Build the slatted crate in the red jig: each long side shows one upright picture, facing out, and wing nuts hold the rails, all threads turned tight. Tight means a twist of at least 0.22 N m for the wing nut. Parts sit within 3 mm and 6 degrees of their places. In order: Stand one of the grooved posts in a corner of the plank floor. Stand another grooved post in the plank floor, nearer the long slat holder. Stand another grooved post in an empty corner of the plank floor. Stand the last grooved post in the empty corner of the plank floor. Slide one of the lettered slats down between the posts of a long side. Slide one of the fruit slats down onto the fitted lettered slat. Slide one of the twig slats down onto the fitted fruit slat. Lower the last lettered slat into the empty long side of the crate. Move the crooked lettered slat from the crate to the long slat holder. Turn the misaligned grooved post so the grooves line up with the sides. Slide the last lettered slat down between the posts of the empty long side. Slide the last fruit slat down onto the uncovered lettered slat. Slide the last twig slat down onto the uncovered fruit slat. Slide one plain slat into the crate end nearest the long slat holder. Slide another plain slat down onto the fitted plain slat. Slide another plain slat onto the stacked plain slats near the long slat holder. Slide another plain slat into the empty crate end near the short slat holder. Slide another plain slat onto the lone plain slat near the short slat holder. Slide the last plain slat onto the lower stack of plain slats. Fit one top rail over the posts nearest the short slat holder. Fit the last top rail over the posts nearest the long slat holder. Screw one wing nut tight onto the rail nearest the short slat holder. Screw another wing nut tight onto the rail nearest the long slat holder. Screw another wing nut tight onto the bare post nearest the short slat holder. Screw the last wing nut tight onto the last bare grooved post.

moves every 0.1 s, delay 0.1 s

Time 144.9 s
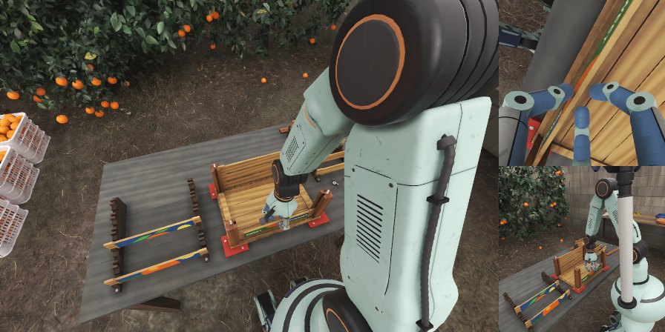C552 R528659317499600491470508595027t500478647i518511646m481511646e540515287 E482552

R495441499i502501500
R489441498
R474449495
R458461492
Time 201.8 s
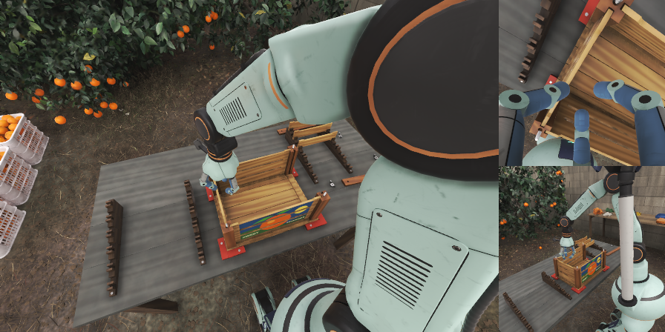C552 R483627330493600502594506533032t500476647i520512647m479512646e536512278 E482552

B510472500
B511469500
B512467500
B513465500
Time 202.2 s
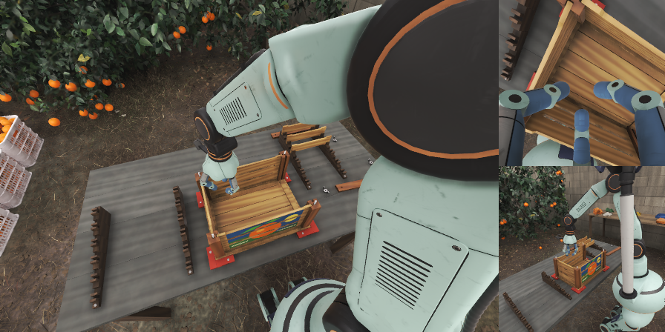C552 R483627330493600502594506533032t500476647i520512647m479512646e535512277 E482552

B514464500
B514463500
B514462500
B513463500
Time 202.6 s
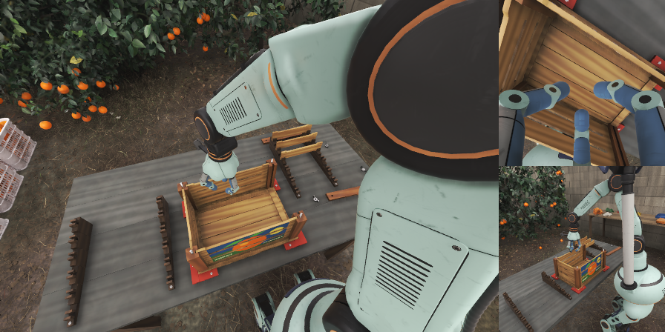C552 R483627330493600502594506533032t500476647i520512647m479512646e535512277 E482552

B513464500
B513465500
B512468500
R500500500 B511471500
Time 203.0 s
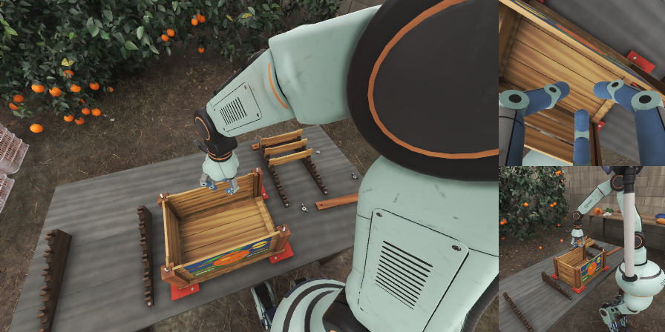C552 R483627330493600502594506533032t500476647i520512647m479512646e534512277 E482552

B510474500
B508477500
B507481500
B505486500
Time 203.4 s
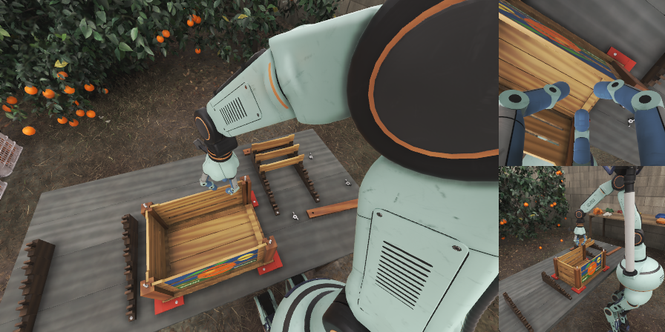C552 R483627330493600502594506533032t500476647i520512647m479512646e535512277 E482552

B504490500
B502495500
hold
hold
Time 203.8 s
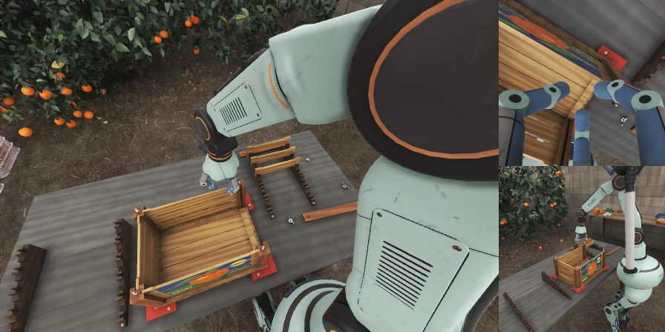C552 R483627329493600502594506533032t500476647i520512647m479512646e534512277 E482552

R502490501500492499500
R507481506500483499500
R518487517500475498500
R529499528500470497500
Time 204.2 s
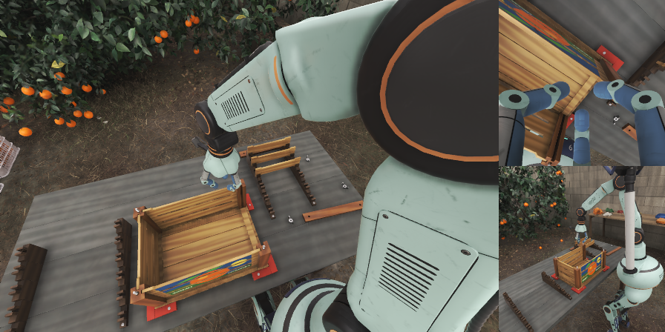C552 R484623331493600501590505544032t500476647i520512647m479512646e536512276 E482552

R536510535500468498500
R539517537500468498500
R540520538500468498500
R540520538499468498500
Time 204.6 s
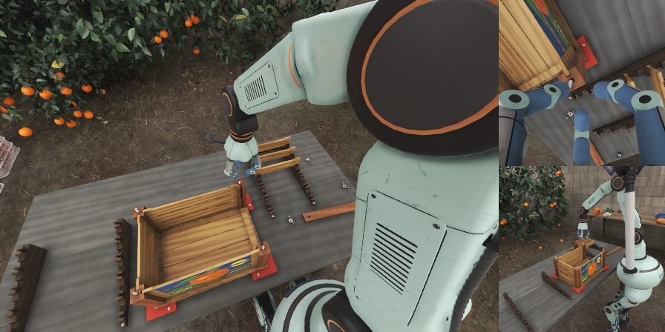C552 R501627346496600498556504583032t500476647i520512647m479512646e537515286 E482552

R540520537499469498500
R541520538500469498500
R540519538500468499500
R539520536499469499500
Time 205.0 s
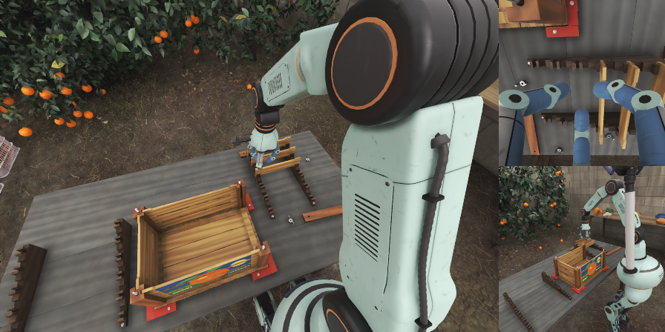C552 R518636363499600495513505599032t500476647i520512647m479512646e539523300 E482552

R535522532498471499500
R527523525499474499500
R515521515500482499500
R505517505500492499500
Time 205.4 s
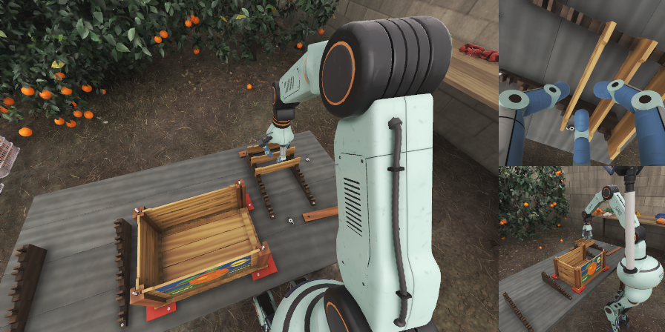C552 R532645375502600492472508596032t500476647i520512647m479512646e541531311 E482552

R500510500500497500500
hold
hold
hold
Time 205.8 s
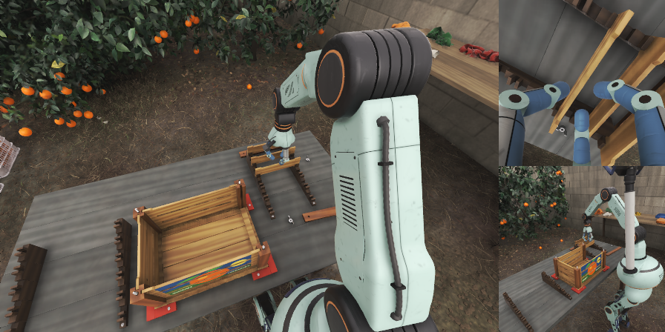C552 R532649376502600492468508594032t500476647i520512647m479512646e541533313 E482552

R500508500t500505500i496498500m504498500
R500516500501500500500
R500519500t500505500i496497500m504498500
R500517500t500505500i495497500m504498500
